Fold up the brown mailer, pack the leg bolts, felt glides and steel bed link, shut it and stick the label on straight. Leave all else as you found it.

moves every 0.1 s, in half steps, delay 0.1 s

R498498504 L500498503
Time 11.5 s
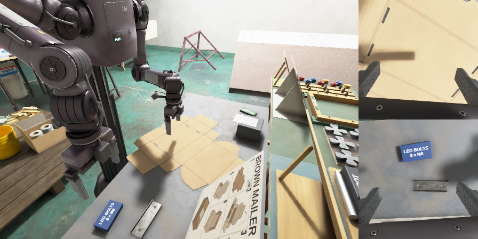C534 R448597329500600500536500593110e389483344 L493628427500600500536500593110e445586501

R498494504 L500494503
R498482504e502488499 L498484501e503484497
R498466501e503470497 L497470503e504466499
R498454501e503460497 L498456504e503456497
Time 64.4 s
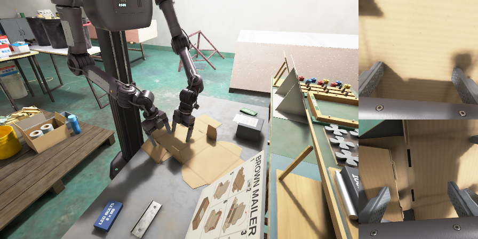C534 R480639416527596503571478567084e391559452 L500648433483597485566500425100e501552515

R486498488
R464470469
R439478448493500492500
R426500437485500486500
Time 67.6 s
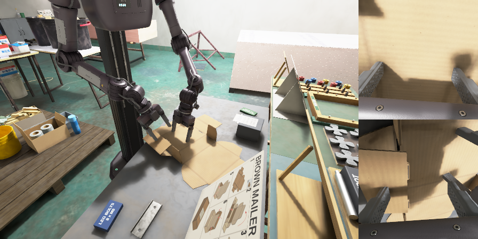C534 R482629418551586493561470573084e376557458 L500648433483597485566500425100e501552515

R468518466502506519500
R462522459499508524508 L498518508
R467486464489510522500 L500496504
R475442474479510516510 L505468503
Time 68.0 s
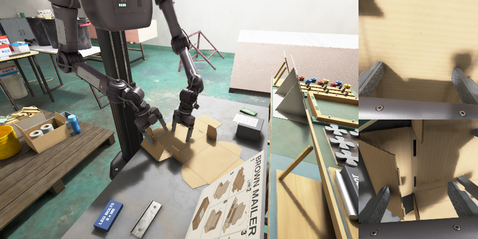C534 R474632410537592490569480570084e376557454 L500648433483597485566500425100e501552516

R491428496478504514500 L516438508493500492500
R505436512481494511512 L526426524489500486500
R519454520484474510500 L532434536487496485500
R524474523483456512500 L538444536487490485500
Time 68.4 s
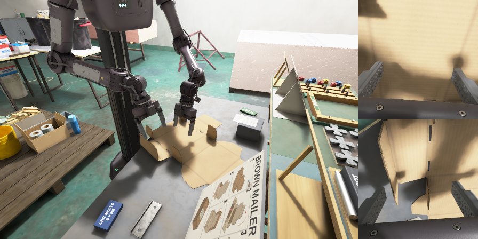C534 R474618409529593476569497573096e372555446 L505635436490597480566492425100e504554529

R529488523483446512500 L541458535489480490500
R529498523485440513500 L543472535493466496500
R526500524488440512500 L545486540496452503500
R524498523486440511503 L544496542496444507500
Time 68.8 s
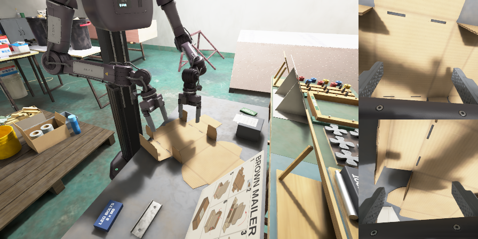C534 R480616414530593477532513594096e375554437 L514627444500596473579483441100e504554543

R526500528485436513500 L542502541498442508500
R530502530485432513500e539496466 L541506538499442511500
R532506529488432512500 L541508535499442511500
R530512526491438513500 L540508537499442511500
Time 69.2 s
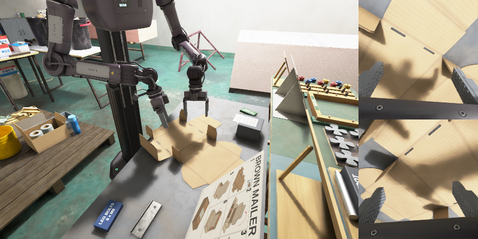C534 R487616420532593482481525595099e382553430 L524628453505596473598490482100e498555549

R527518527494446513500 L538506536499444511500
R523522525497456510500 L538506536499444511500
R520526523503466508500 L537506538499442511500
R518532522507474508500 L537508538499444511500
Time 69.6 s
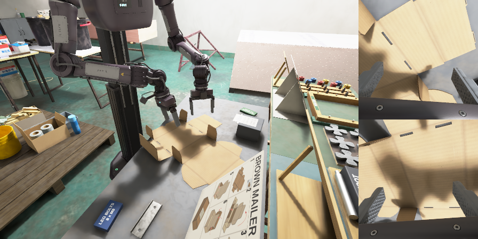C534 R493622426528596492442524578099e392554428 L534629462509597475595499531100e491556551

R518542518512484508500 L536514536503446513500
R519554516518492509500 L535522533507448512500
R522572518523496511500 L523542520514464516500
R523580522527498513500 L511558510520484519500
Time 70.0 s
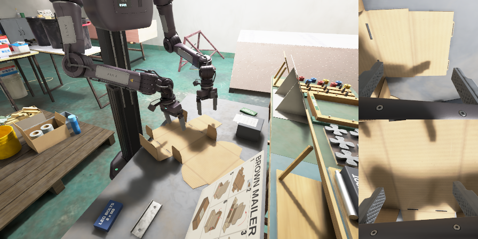C534 R498634430521598507434509575099e405554431 L541636468506599484577506563100e488558545

R514552516518500509500 L502540501514496512500
R502516505 L500512500
R493498501500500500500 L494498504500500500500
L494496504500500500500
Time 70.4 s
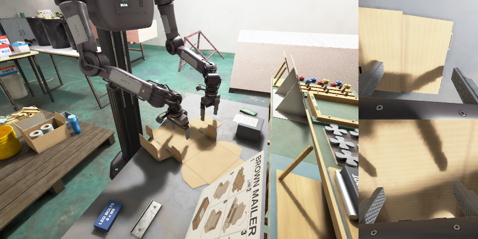C534 R501641432517597515434500575099e413553432 L542641468500600490575506565100e491558540

hold
hold
hold
R501500498 L498500499
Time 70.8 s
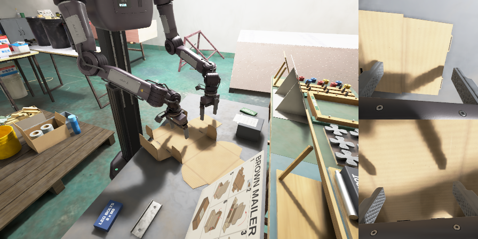C534 R500641432517597515434500575099e413553432 L542641468500600491575506565100e491558539

L496500498
hold
hold
hold
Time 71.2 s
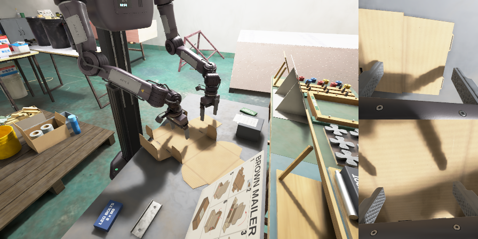C534 R500641432517597515434500575099e413553432 L542641468500600490575506565100e491558539

R498500499 L500498500
R497508501 L500508500504500502500
R496522505 L499528502508500506500
R495530506 L497538501509500509500
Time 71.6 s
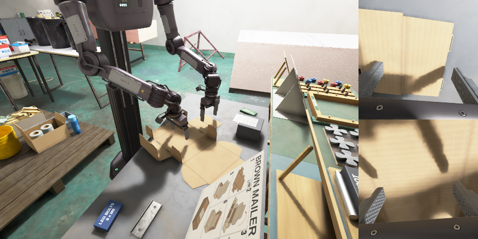C534 R500644432517597515434500575099e414553432 L542644468498600493575506565100e493557537

R494526504 L497532501
R495520502 L497518501
R495518502 L498508504
R496518505 L496508500
